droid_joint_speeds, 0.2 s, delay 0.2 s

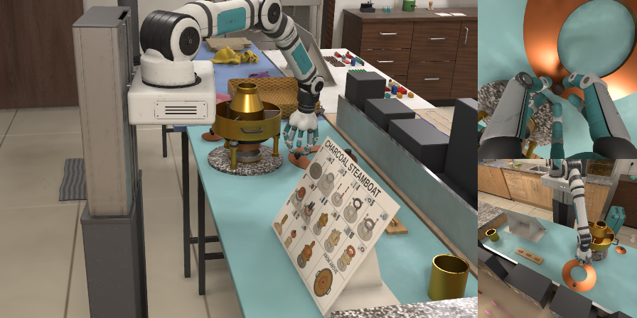R joints -49 80 57 13 41 140, 475 528 49, -9 13 -99, -19 -97 -11, 41, tips 0 -28 147, 27 -9 147, 17 23 146, -17 23 147, -27 -9 147. Torso joints 860. Base. Camera 136 -1436 847, 6 92 -39, 100 -6 2

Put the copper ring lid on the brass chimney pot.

[0.00, 0.06, -0.04, 0.00, -0.01, 0.00, 0.84, 0.000, 0.025, 0.000, -0.018, 0.007, 0.001, -0.010, -0.011, 0.000, 0.011, -0.015, 0.000, 0.018, 0.007, 0.001, 0.000, 0.000, 0.000, 0.00]
